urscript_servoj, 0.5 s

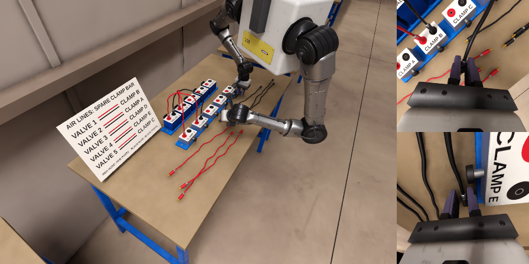R joints -25 59 -83 122 -24 -62 -115, -83 -259 16, 4 3 -100, 55 -84 0, 20. L joints -17 15 -32 125 40 -80 104, 209 10 117, -7 -68 -73, -93 30 -20, 12. Torso joints 552. Base. Camera 716 713 885, -31 -63 -71, -90 44 1
servoj([-0.4352, 1.0309, -1.4514, 2.1345, -0.4268, -1.0818, -2.0148]) # right
rq_move(201) # right
servoj([-0.3023, 0.2637, -0.5612, 2.1858, 0.6961, -1.3954, 1.8201]) # left
rq_move(222) # left
set_torso([0.552])
set_base([0.000, 0.000, 0.0000])

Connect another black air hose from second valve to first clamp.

servoj([-0.4362, 1.0334, -1.4516, 2.1396, -0.4278, -1.0844, -2.0149]) # right
rq_move(255) # right
servoj([-0.2929, 0.2582, -0.5601, 2.1804, 0.7039, -1.4198, 1.8381]) # left
rq_move(255) # left
set_base([0.000, 0.000, 0.0002])
